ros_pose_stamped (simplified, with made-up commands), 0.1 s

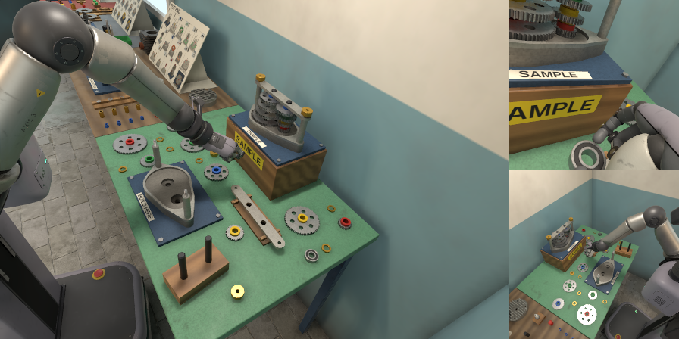R 552 31 113, 27 35 -90, 79 -62 -1, 18, tips 14 17 91, 14 59 92, 5 38 53, -8 36 47. Base. Camera 354 -573 636, 32 67 -67, 93 -34 10
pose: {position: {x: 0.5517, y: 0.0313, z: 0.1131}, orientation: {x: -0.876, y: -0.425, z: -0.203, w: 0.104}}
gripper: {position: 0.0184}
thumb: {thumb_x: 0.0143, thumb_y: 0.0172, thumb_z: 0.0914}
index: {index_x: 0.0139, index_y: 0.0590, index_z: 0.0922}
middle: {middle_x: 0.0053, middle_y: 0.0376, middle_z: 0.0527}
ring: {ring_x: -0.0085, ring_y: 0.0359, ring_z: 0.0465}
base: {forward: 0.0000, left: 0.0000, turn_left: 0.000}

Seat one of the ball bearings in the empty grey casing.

pose: {position: {x: 0.5522, y: 0.0395, z: 0.1136}, orientation: {x: -0.872, y: -0.433, z: -0.202, w: 0.106}}
gripper: {position: 0.0037}
thumb: {thumb_x: 0.0143, thumb_y: 0.0233, thumb_z: 0.0894}
index: {index_x: 0.0152, index_y: 0.0512, index_z: 0.0892}
middle: {middle_x: 0.0052, middle_y: 0.0379, middle_z: 0.0535}
ring: {ring_x: -0.0085, ring_y: 0.0360, ring_z: 0.0474}
base: {forward: -0.0011, left: 0.0007, turn_left: -0.013}
